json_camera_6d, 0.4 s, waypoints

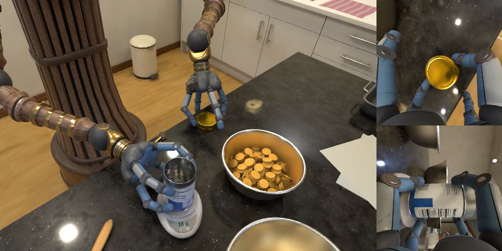R -22 154 674, 82 43 -39, -38 -11 -92, 97, tips 0 -60 178, 57 -6 177, -6 57 177, -56 9 177. L 73 -23 990, 13 96 25, -95 19 -26, 76, tips 0 53 178, 116 0 177, -1 -43 178, -116 0 177. Camera 672, 4 -73 -68
{"right": {"position": [-0.022, 0.154, 0.674], "rotation": [0.435, -0.898, -0.072, -0.381, -0.111, -0.918], "gripper": 0.097, "thumb": [0.000, -0.060, 0.178], "index": [0.057, -0.006, 0.177], "middle": [-0.006, 0.057, 0.177], "ring": [-0.056, 0.009, 0.177]}, "left": {"position": [0.073, -0.023, 0.990], "rotation": [0.296, 0.201, -0.934, -0.946, 0.194, -0.259], "gripper": 0.076, "thumb": [0.000, 0.053, 0.178], "index": [0.116, 0.000, 0.177], "middle": [-0.001, -0.043, 0.178], "ring": [-0.116, 0.000, 0.177]}}

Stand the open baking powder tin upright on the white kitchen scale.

{"right": {"position": [-0.023, 0.155, 0.676], "rotation": [0.436, -0.897, -0.072, -0.381, -0.111, -0.918], "gripper": 0.082, "thumb": [-0.002, -0.033, 0.170], "index": [0.029, 0.023, 0.166], "middle": [0.022, 0.028, 0.165], "ring": [-0.019, -0.022, 0.161]}, "left": {"position": [0.072, -0.021, 0.992], "rotation": [0.296, 0.201, -0.934, -0.947, 0.193, -0.259], "gripper": 0.061, "thumb": [0.000, 0.010, 0.158], "index": [0.116, 0.000, 0.177], "middle": [0.000, 0.015, 0.136], "ring": [-0.116, 0.000, 0.177]}}
